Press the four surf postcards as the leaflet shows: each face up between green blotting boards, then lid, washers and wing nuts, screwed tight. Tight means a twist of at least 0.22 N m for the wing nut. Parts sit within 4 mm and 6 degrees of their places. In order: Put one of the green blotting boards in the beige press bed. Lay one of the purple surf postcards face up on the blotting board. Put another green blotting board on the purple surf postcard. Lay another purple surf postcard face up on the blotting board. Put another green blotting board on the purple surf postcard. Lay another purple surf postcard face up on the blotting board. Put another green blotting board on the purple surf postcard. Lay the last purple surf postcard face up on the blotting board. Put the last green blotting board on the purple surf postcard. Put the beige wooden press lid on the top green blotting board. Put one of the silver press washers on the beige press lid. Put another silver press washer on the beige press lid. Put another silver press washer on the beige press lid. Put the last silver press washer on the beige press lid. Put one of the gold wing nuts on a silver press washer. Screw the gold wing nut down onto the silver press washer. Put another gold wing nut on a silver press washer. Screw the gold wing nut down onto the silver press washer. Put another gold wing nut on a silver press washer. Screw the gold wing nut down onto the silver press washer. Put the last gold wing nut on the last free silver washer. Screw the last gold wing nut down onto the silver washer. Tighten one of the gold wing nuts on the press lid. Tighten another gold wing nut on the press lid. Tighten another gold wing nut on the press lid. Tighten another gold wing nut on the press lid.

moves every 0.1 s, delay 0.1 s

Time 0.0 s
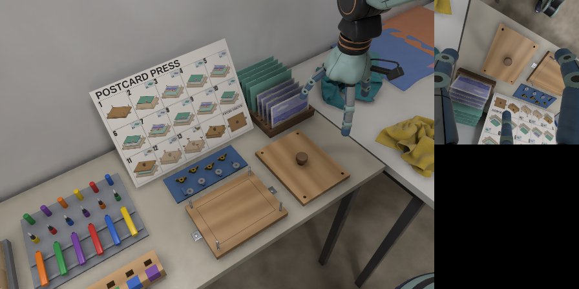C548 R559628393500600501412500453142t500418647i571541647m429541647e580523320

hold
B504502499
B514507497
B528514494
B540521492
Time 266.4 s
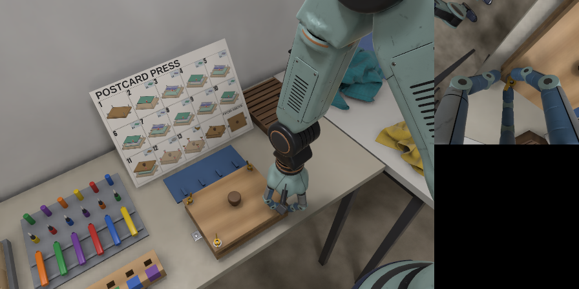C548 R527675359500600500432500574023t500481647i517506647m483513647e540529340

R500500500500507500500i496509500m503489497
R500500500500507500500
R500500500500507500500m503488497
R500501500500506500500i496511500m503486496
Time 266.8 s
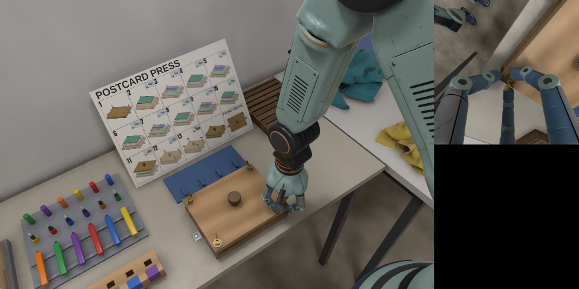C548 R527675359500600500439500579023t500481647i518504646m483514648e540529340

R500500500500506500500
R500500500500507500500i496512500m504485495
R500500500499507500500i496513500m504484495
R500500499499508500500m505483495
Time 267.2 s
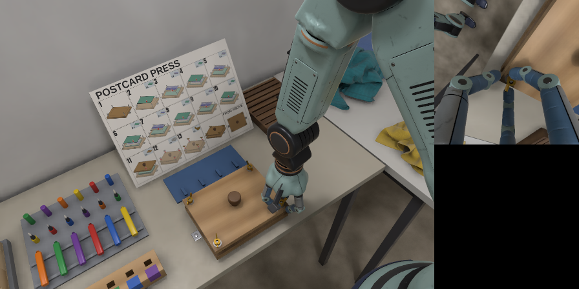C548 R526675359500600500445500584023t500481647i517503646m483514647e540529340

R500500499500510500500i496515501m505482495
R500500499500511500500i496516501m505481494
R500500500500508500500i496518501m506480494
Ri496519501
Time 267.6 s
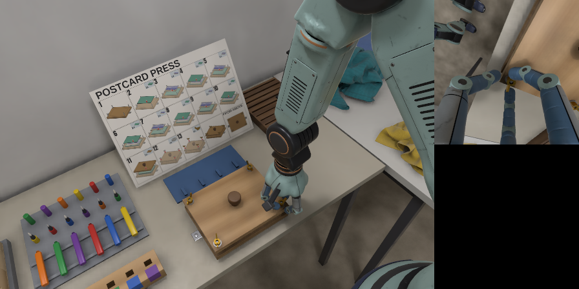C548 R526675359500600500456500590024t500481647i517502645m483516648e540529340

R501500500i496521501m507478493
Ri495522502m507477493
R501500500500498500500i495523501m508476492
R502500501500479500500i495524501m508475492
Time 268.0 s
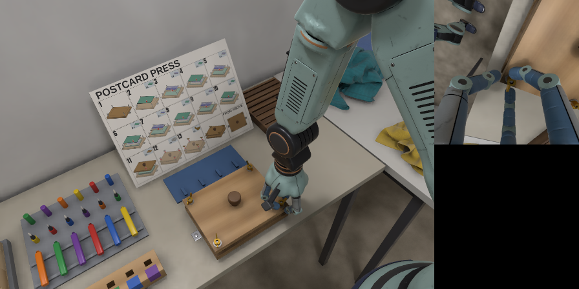C548 R526675359500600500455500589024t500481647i518503646m483516647e540529340

R503500502499460500500
R503496503499455500500i494524500m508474491
R502492503500459501500i493523499m508476490
R501485502500475501500
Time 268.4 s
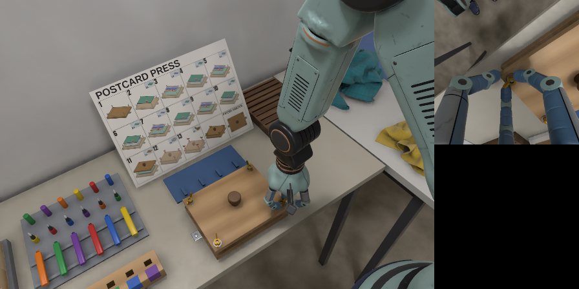C548 R527675360500600500414500552023t500481647i517512647m482507647e540529340

R498481500500490500500i493516498m509482490
R489488494500487499500i498498500m500503502
R477496488500476500500i504484501m494515507
R467500483500470500500i504483501m494516508
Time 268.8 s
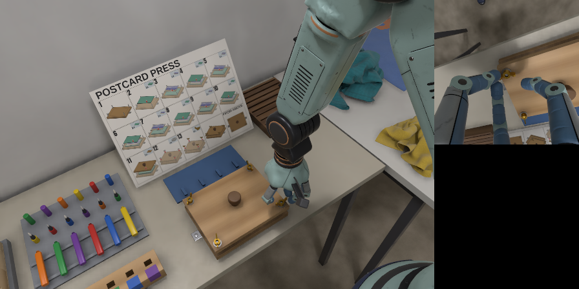C548 R524669358500600500404500526025t500481647i512526646m488492641e542524335

R462501479500470500500i503488500m496512504
R459500478499469500500i501494500m499508502
R458500478499469500500
R458500478500469501500
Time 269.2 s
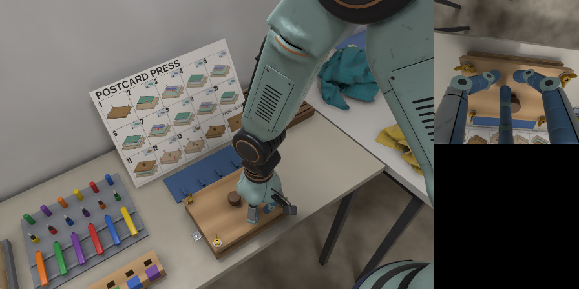C548 R507669350501600500402501480021t500481647i516510647m484508647e533525330

R459500478500469501500
R463500480499469501500
R470500484499470500500
R479500489500470500500
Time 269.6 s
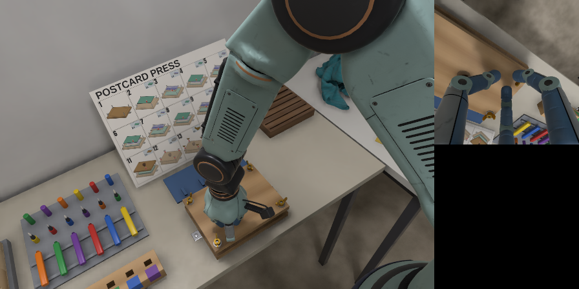C548 R489669340501600500425501433021t500481647i516510647m484509647e523528322

R487500493500472501500
R494500497499482501500
hold
hold
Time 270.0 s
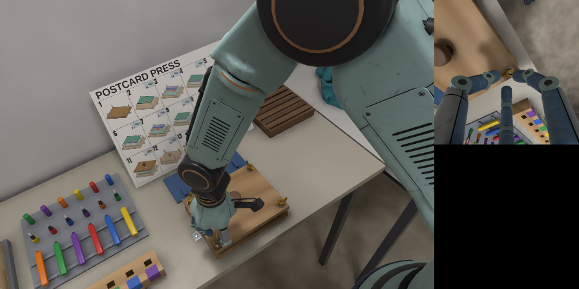C548 R486669338500600500447500416021t500481647i516510647m484509647e521529321

hold
R500503500
R500507500
R501511500500499500500
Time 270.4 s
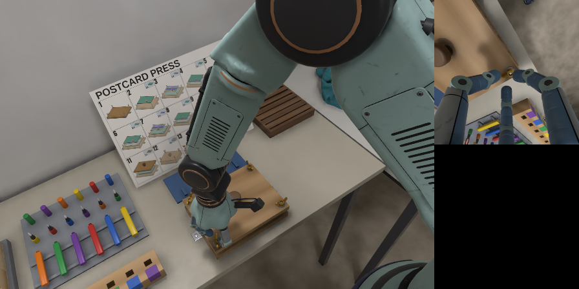C548 R486670338500600500446500416021t500481647i516510647m484509647e521529321

R501513500
R500511500
R500508500501504500500
R501504499501522500500
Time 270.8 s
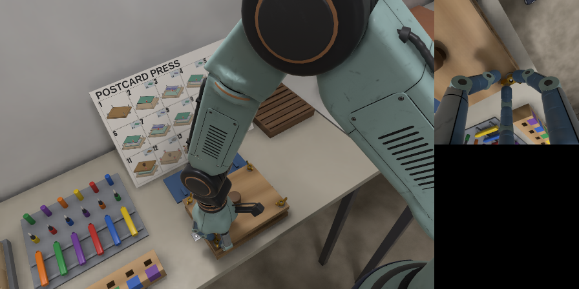C548 R486675338500600500447500416021t500481647i516510647m484509647e518532323

R503502498500540500500
R503500498500539500500
R501500498500529500500
R500500498500524500500i500500499
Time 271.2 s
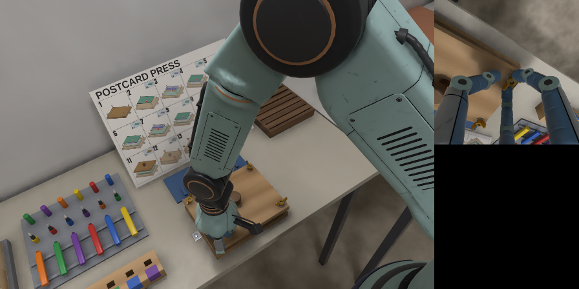C548 R487676337500600500411500455022t500481647i516508647m483511647e517533322

R501500498500523500500
R501500498500523500500i499502499m501498499
R500500498500525500500
R500500497500536500500i499503500m501497499
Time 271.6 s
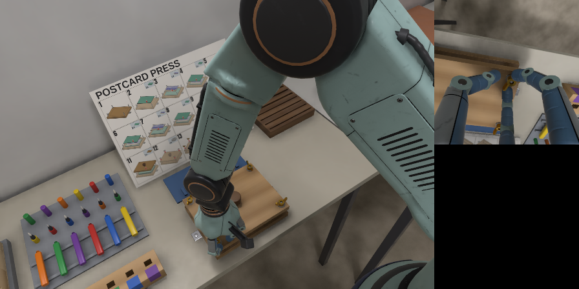C548 R487676337500600500401500484022t500481647i517508646m483511647e517533322

R500500497500547500500
R499500496500553500500m502496499
R498500496500555500500i498504501
R497500497500554500500
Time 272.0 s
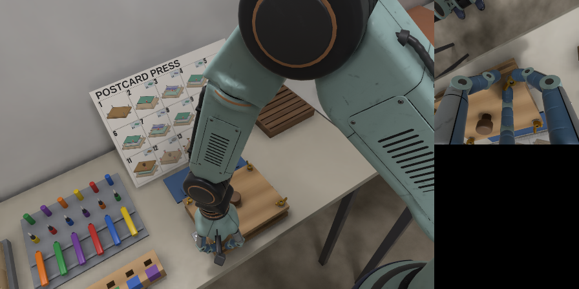C548 R487676335500600500415500552022t500481647i517507646m483512647e517533321

R497500498500554500500m502494498
R496500498500555500500i498506500
R496500499500555500500m503492497
R496500500500555500500i497508500
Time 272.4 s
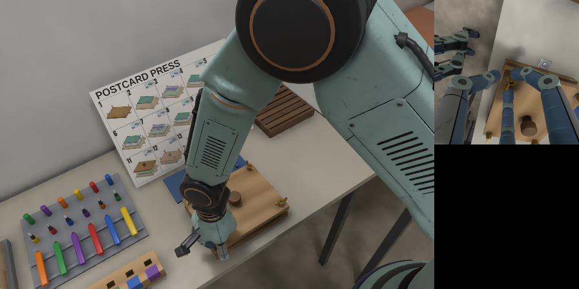C548 R485675334500600500489500599023t500481647i517505646m483514647e516533320

R496500501500553500500m503490497
R497500501500544500500i498510501m504489497
R499500501500534500500m504488496
R499500501500529500500m505486496
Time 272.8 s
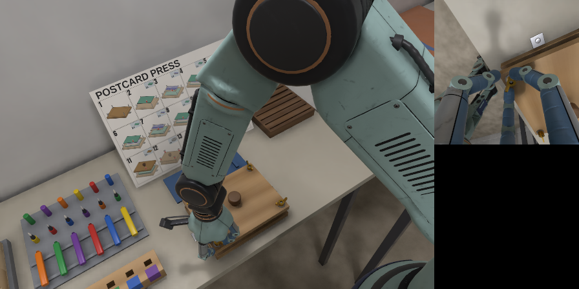C548 R483676334500600500547500589024t500481647i517503646m483515647e516533320

R499500501500527500500i498513502
R499500500500517500500i497514502m505485496
R500500500i497516502m506484496
Ri497517501m506483495
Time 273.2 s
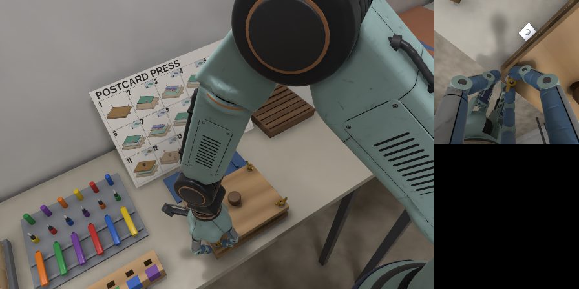C548 R483676335500600500571500571024t500481647i518502646m483516647e516533321

Ri496518501m506482495
R501500500500498500500i496519501m506481494
R502500499500479500500i496520501m507480494
R503499498500460500500m507480494
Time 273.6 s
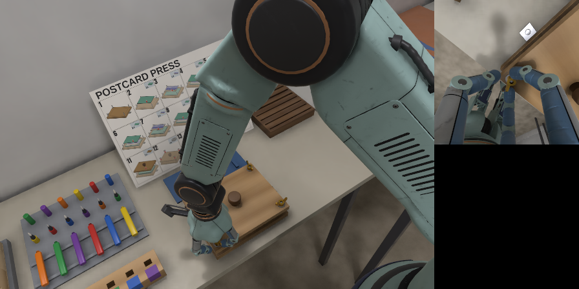C548 R483676335500600500566500575023t500481647i518503646m483514647e516533321

R503496498500454500500i495520501m506480493
R503491499500458500500i494519500m506482493
R502485500500475501500
R500481502500488501500i494512498m507488493
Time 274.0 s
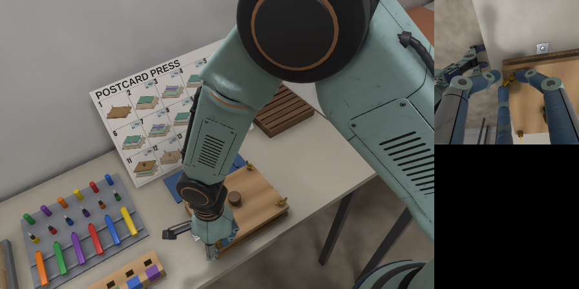C548 R484672334500600500507500600024t500481647i514522647m486496643e518530319

R496488510499478500500i498499499m501502500
R491496519499461499500i503487500m496511505
R486500527500452500500i504486501m495513506
R484501531500450500500i502490500m497511504
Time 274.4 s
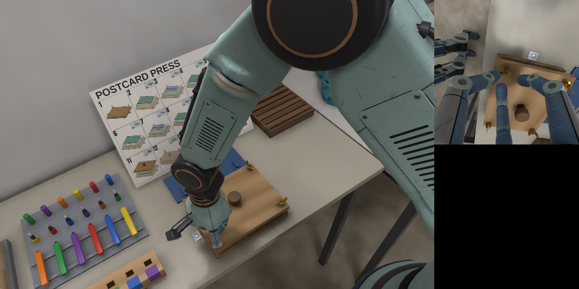C548 R482669340500600500467500594020t500481647i514517647m486501644e520530320

R484500534500449500500i501495500
R484500534500449500500
R484500533500449501500
R484500531500450501500
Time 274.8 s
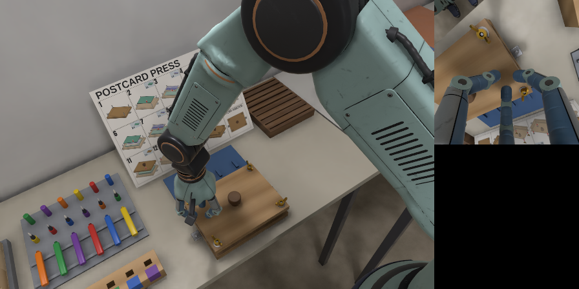C548 R475669354500600499410501545021t500481647i516510647m485509647e518535327

R486500527501449500500
R489500523501449500500
R492500516500449501500
R495500510500452501500
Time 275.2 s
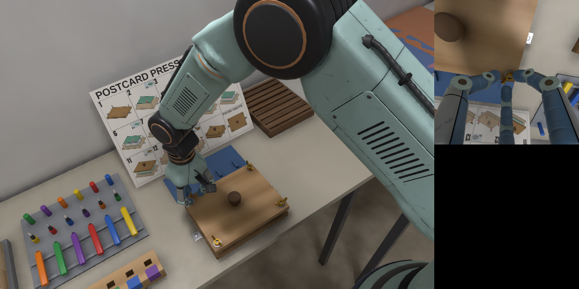C548 R469669366500600500408500461021t500481647i516510647m484509647e516541333

R498500505500471500500
R499500502500489500500
hold
hold
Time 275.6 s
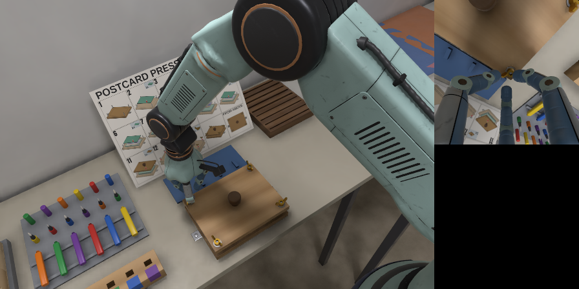C548 R469669367500600499422500438021t500481647i516510647m484509647e516542333

R500503500
R500507500
R500511500
R501513500501499500500
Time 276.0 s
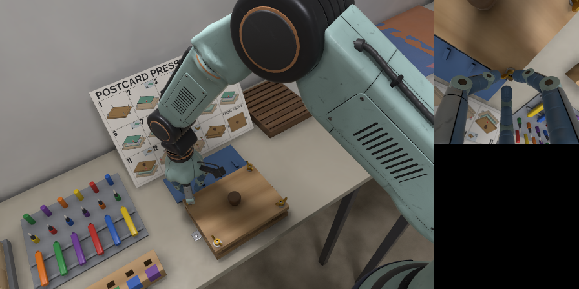C548 R468671367500600500421500438021t500481647i516510647m484509647e515543334

R501512500
R500508499500504500500
R500504498500523500500
R501501497500539500500
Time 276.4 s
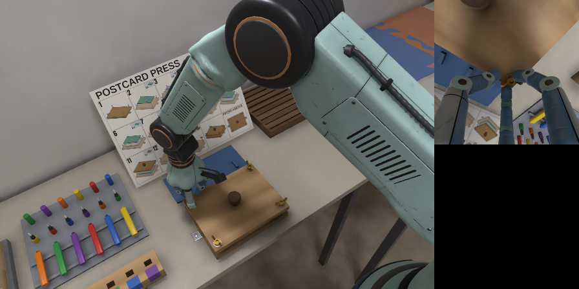C548 R469675367500600500414500450021t500481647i516510647m484509647e514546335

R501500498500532500500
R501500499500516500500
R500500499500509500500
R500500499500508500500
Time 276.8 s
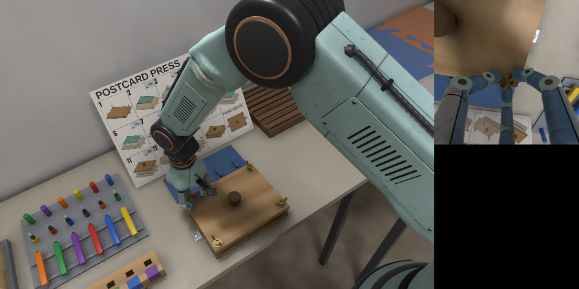C548 R469675366500600500402500479022t500481647i517508647m484510647e514545334

R500500499500507500500i499502499
R500500500500507500500i498502499
R500500500500508500500m501498499
R500500500500508500500i498503500m501497499
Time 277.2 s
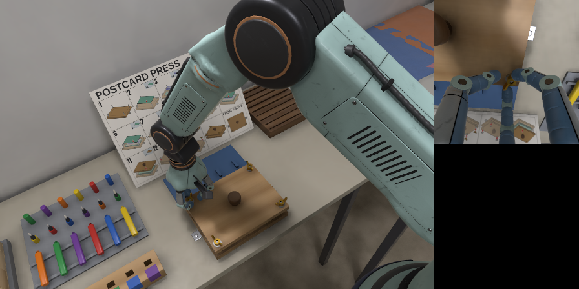C548 R469675366500600500400500492022t500481647i517507646m483511647e514545334

R500500499500508500500i498504500
R500500499500508500500i497504500m501496499
R500500500500508500500i497505500
R500500500500508500500m502495498
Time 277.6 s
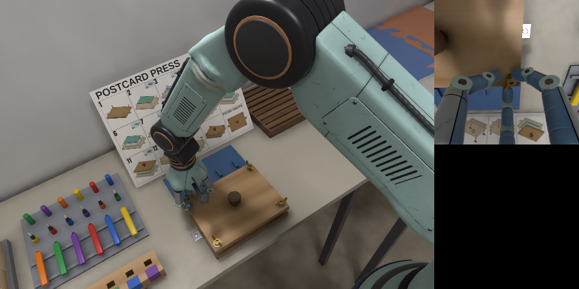C548 R469675366500600500400500502022t500481647i517507646m483512647e514545334

R500500500500508500500i497506500m502494498
R499500500500508500500
R500500499500508500500m502494498
R500500499500508500500i496506500m502494498
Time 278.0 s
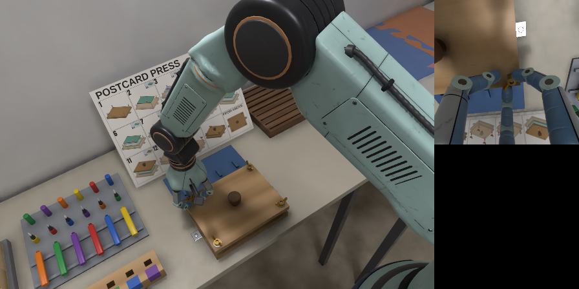C548 R469675366500600500401500514022t500481647i517508646m483511647e514545334

R500500500500508500500
R500500500500509500500
R499500499500519500500m503493498
R499500498500530500500i496506500
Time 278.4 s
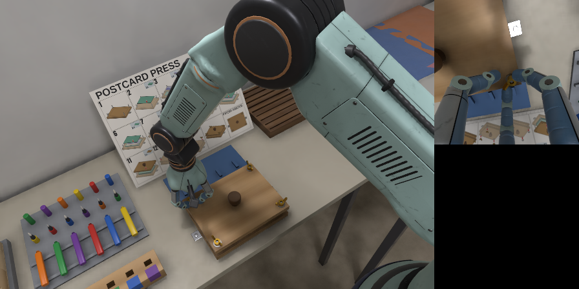C548 R469675365500600500406500533022t500481647i516508647m483511647e514545334

R499500498500536500500i496507500
R498500498500536500500
R498500499500532500500m503492498
R498500499500531500500m504492498
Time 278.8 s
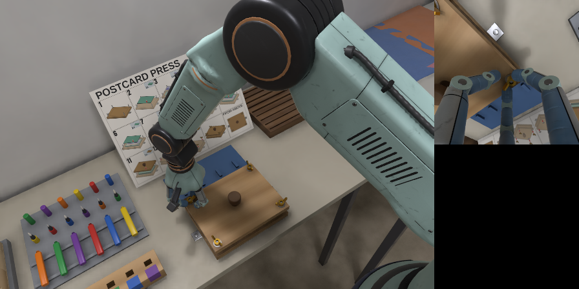C548 R468675364500600500430500571022t500481647i516508647m483511647e513545333

R499500499500529500500i496509500
R499500499500527500500m505491497
R499500500500516500500i496510500m505489497
R500501501500506500500i495511500m505488496
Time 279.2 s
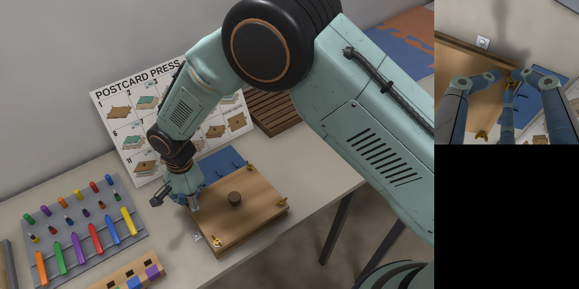C548 R468675364500600500463500593023t500481647i517506647m483512648e513545333

hold
Ri495512499m505488495
R500500500500502500500i495513499m505487495
R500500500500510500500m506487495
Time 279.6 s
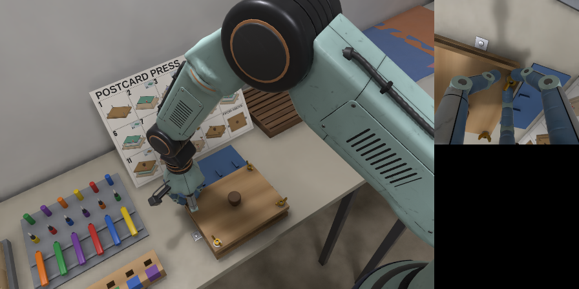C548 R468675364500600500464500593022t500481647i517507646m483512647e513545333

R499500500500519500500i494514500
R498500500500523500500m506486495
R499500500500522500500i494514500
R500500500500514500500i494515500
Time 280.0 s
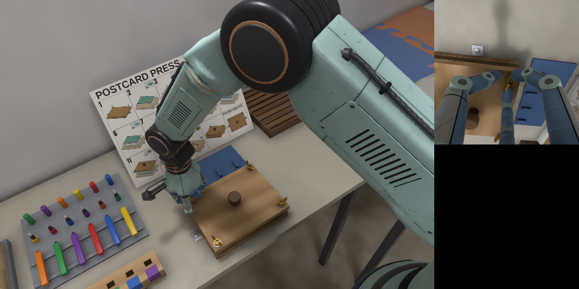C548 R467675364500600500489500599022t500481647i517507646m483512647e513545333

R500500500i494516500m506485495
Rm507485495
Ri493517500m507484495
R500500500499503500500m507484494
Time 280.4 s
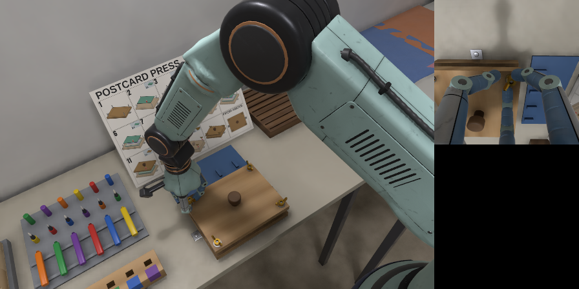C548 R467675364500600500497500600022t500481647i517507646m483512647e512546333

R500500500499512500500m507483494
R499500501500520500500i493516499m508483493
R499500501500524500500i493517499
R499500500500524500500
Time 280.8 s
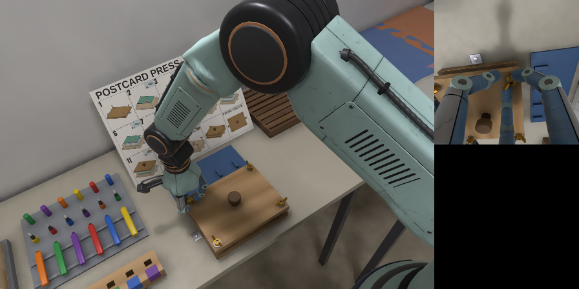C548 R466675364500600500520500598022t500481647i516508647m483511647e512546333

R499500500500516500500
R500500500m508483492
Ri493518499m509482492
hold
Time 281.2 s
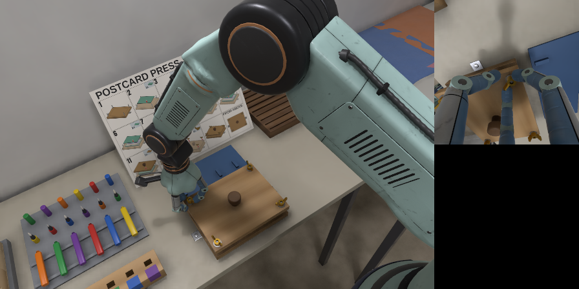C548 R466675364500600500532500595022t500481647i517508647m483511647e512546333

R501500500500503500500m509482492
R500500501500513500500i492518499
R499500501500523500500i492519499m509481492
R499500501500527500500m509481491
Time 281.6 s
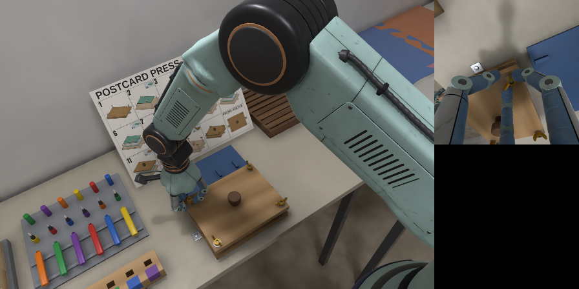C548 R466675364500600500543500590022t500481647i517508647m483511647e512546333

R499500501500527500500
R499500501500518500500m510480491
R500500500i492520499
hold
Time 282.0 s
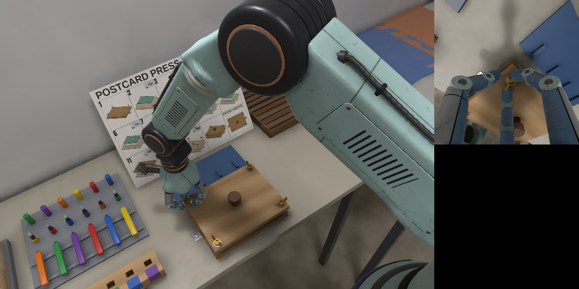C548 R465675364500600500566500575022t500481647i516508646m483511647e512547333

Rm510480490
R501500500500504500500i492521499m511479490
R500500500500513500500
R499500501500522500500m511479490
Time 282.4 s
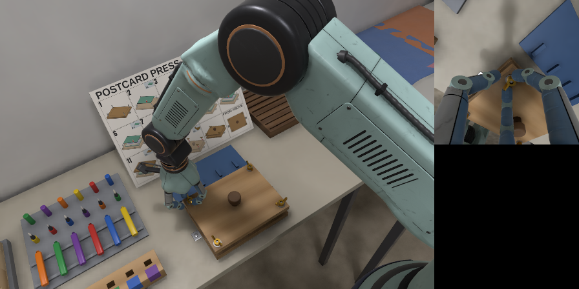C548 R465675364500600500569500572022t500481647i517508647m483511647e512547333

R499500501500526500500i491521498
R500500501500526500500i491522498m511478489
R500500501500518500500
Rm512478489
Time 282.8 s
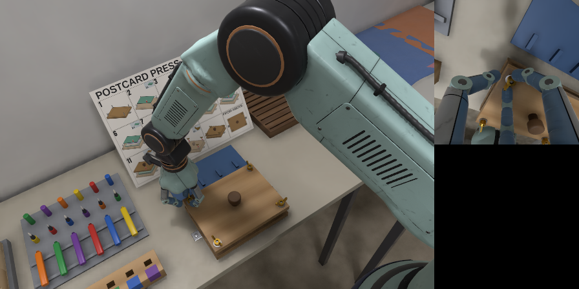C548 R465676365500600500589500546022t500481647i517508646m483511647e512547333

Ri491523498m512477489
hold
R500500500500504500500m512477488
R500500500500512500500
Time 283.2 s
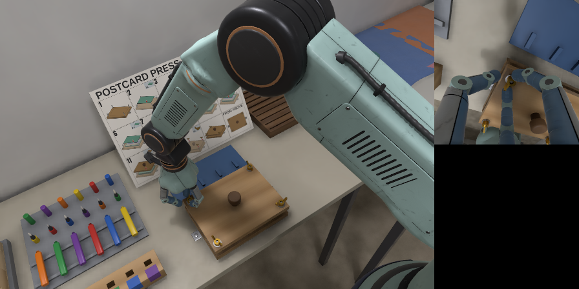C548 R465676365500600500590500544022t500481647i517508646m483511647e512547333

R500500501500521500500i490524498m512476488
R500500502500526500500
R500500502500526500500m513476488
R500500501500517500500i490525498m513475487
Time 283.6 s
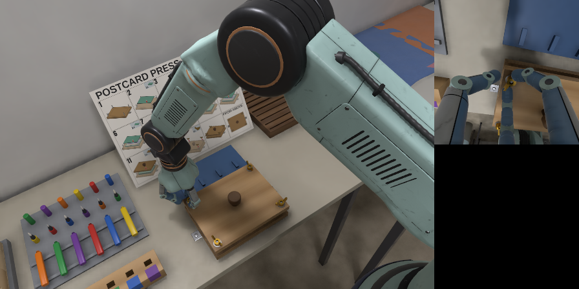C548 R464676366500600500599500513023t500481647i517506646m483513647e512547334

hold
Ri490528499m513472487
Ri490529498m514471486
R500500499501504500500
R500500500501509500500i489530498m514470485
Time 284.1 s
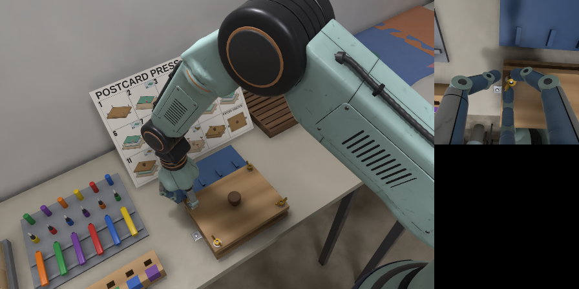C548 R465676366500600500600500508023t500481647i517505646m483513647e512547334

R500500500500514501500
R500500501500516501500i489531498m514469485
R500500501500516500500i489532498m514468484
R499500500500511500500i488536498
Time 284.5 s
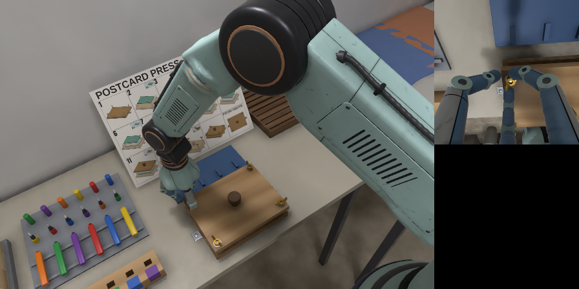C548 R465676366500600500600500490023t500481647i518501646m484514647e512547334

Ri489537498m514467484
Ri489538498m514466483
Ri490538498
R498500500500500500500i490539498m514465482
R498500498500481500500m514464482
